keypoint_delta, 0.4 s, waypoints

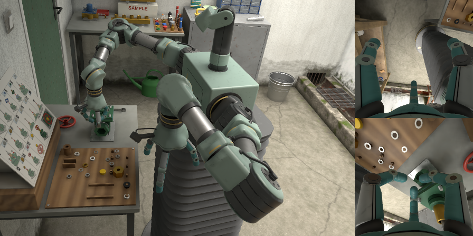R -282 842 1122, 0 100 0, -37 0 93, 27, tips 0 -24 132, 18 10 132, -18 10 132. L 25 601 627, 0 100 0, -73 0 68, 142, tips 0 82 147, 71 -41 147, -71 -41 147. Base. Camera 967, 5 57 82, 100 -9 0

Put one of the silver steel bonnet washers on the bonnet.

R501592444504500499492499503t500502500i501500501m499500500 L500500500 B500500500
